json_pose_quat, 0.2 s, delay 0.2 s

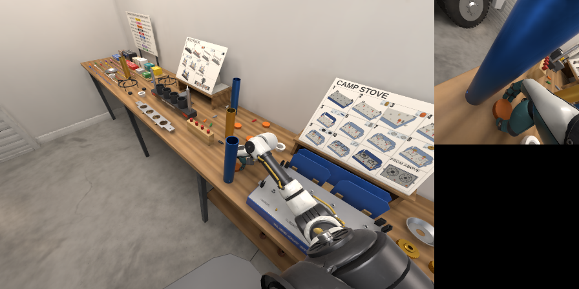R 487 -370 26, 0 0 -100, 85 52 0, 43, tips 15 17 124, 23 74 125, 6 75 125, -10 40 63, -21 39 56. Base. Head -28 42. Camera 81 -44 658, 63 -35 -69, -47 -88 1
{"arm": {"position": [0.487, -0.370, 0.026], "rotation": [0.000, 0.489, 0.872, -0.001], "gripper": 0.043, "thumb": [0.015, 0.017, 0.124], "index": [0.023, 0.074, 0.125], "middle": [0.006, 0.075, 0.125], "ring": [-0.010, 0.040, 0.063], "little": [-0.021, 0.039, 0.056]}, "base": [0.000, 0.000, 0.000], "head": [-0.487, 0.733]}

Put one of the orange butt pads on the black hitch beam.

{"arm": {"position": [0.487, -0.371, 0.106], "rotation": [0.001, 0.518, 0.855, -0.001], "gripper": 0.028, "thumb": [0.016, 0.028, 0.122], "index": [0.023, 0.069, 0.125], "middle": [0.006, 0.069, 0.124], "ring": [-0.010, 0.040, 0.059], "little": [-0.021, 0.040, 0.053]}}
